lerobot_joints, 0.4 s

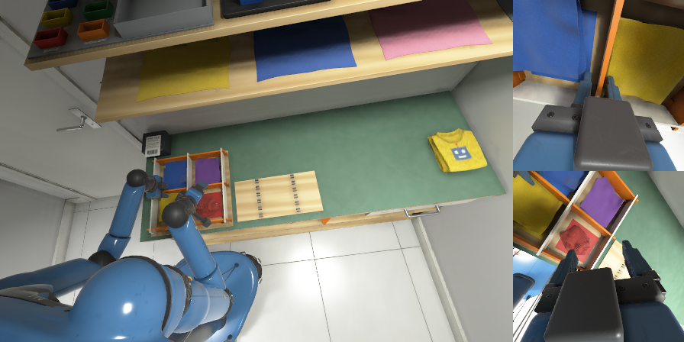R joints -16 -14 147 -8 -101 -39, 396 -157 205, 52 1 -85, 67 -63 40, 84. L joints -21 10 94 -2 -100 -68, 482 65 35, 7 1 -100, -100 -2 -7, 27. Torso joints 686. Base. Camera 114 -455 1044, 39 7 -92, -7 -99 -11
{"right_j1.pos": -15.8, "right_j2.pos": -14.3, "right_j3.pos": 146.6, "right_j4.pos": -7.6, "right_j5.pos": -101.4, "right_j6.pos": -39.1, "right_grip.pos": 90, "left_j1.pos": -21.4, "left_j2.pos": 9.7, "left_j3.pos": 93.9, "left_j4.pos": -1.8, "left_j5.pos": -100.0, "left_j6.pos": -67.7, "left_grip.pos": 29, "t1.pos": 685.7, "forward.pos": 0.0, "left.pos": 0.0, "turn_left.pos": 0.0}

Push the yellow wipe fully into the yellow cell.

{"right_j1.pos": -15.8, "right_j2.pos": -14.3, "right_j3.pos": 146.6, "right_j4.pos": -7.6, "right_j5.pos": -101.4, "right_j6.pos": -39.1, "right_grip.pos": 90, "left_j1.pos": -21.5, "left_j2.pos": 10.0, "left_j3.pos": 95.8, "left_j4.pos": -1.8, "left_j5.pos": -102.1, "left_j6.pos": -67.8, "left_grip.pos": 29, "t1.pos": 685.7, "forward.pos": -0.1, "left.pos": -0.1, "turn_left.pos": 0.0}
